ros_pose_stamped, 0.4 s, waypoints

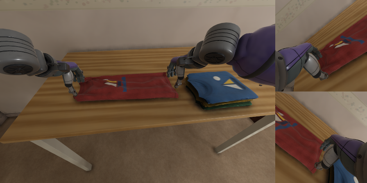R 550 -201 86, 4 0 -100, 100 8 4, 55, tips 16 14 124, 21 83 126, 4 85 125, -12 85 122. L 552 197 86, 5 0 -100, -100 7 -5, 61, tips 15 -8 125, 21 -84 125, 4 -84 126, -12 -85 122. Base. Head -6 45. Camera 206 -8 376, 70 -7 -71, -11 -99 0
right_pose: {position: {x: 0.5502, y: -0.2007, z: 0.0857}, orientation: {x: 0.679, y: 0.734, z: 0.014, w: 0.016}}
right_gripper: {position: 0.0549}
right_thumb: {thumb_x: 0.0156, thumb_y: 0.0140, thumb_z: 0.1245}
right_index: {index_x: 0.0210, index_y: 0.0832, index_z: 0.1257}
right_middle: {middle_x: 0.0039, middle_y: 0.0847, middle_z: 0.1250}
right_ring: {ring_x: -0.0125, ring_y: 0.0852, ring_z: 0.1216}
left_pose: {position: {x: 0.5521, y: 0.1972, z: 0.0864}, orientation: {x: -0.683, y: 0.730, z: -0.016, w: 0.016}}
left_gripper: {position: 0.0613}
left_thumb: {thumb_x: 0.0150, thumb_y: -0.0078, thumb_z: 0.1246}
left_index: {index_x: 0.0207, index_y: -0.0842, index_z: 0.1252}
left_middle: {middle_x: 0.0041, middle_y: -0.0840, middle_z: 0.1256}
left_ring: {ring_x: -0.0124, ring_y: -0.0849, ring_z: 0.1219}
base: {forward: 0.0000, left: 0.0000, turn_left: 0.000}
head: {pan: -0.106, tilt: 0.785}

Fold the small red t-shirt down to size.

right_pose: {position: {x: 0.5384, y: -0.2028, z: 0.0720}, orientation: {x: 0.690, y: 0.723, z: 0.017, w: 0.019}}
right_gripper: {position: 0.0509}
right_thumb: {thumb_x: 0.0155, thumb_y: 0.0156, thumb_z: 0.1245}
right_index: {index_x: 0.0210, index_y: 0.0799, index_z: 0.1257}
right_middle: {middle_x: 0.0039, middle_y: 0.0806, middle_z: 0.1251}
right_ring: {ring_x: -0.0125, ring_y: 0.0796, ring_z: 0.1216}
left_pose: {position: {x: 0.5490, y: 0.1985, z: 0.0723}, orientation: {x: -0.694, y: 0.719, z: -0.019, w: 0.019}}
left_gripper: {position: 0.0507}
left_thumb: {thumb_x: 0.0150, thumb_y: -0.0141, thumb_z: 0.1246}
left_index: {index_x: 0.0206, index_y: -0.0787, index_z: 0.1252}
left_middle: {middle_x: 0.0041, middle_y: -0.0786, middle_z: 0.1257}
left_ring: {ring_x: -0.0124, ring_y: -0.0794, ring_z: 0.1219}
base: {forward: 0.0001, left: 0.0000, turn_left: 0.000}
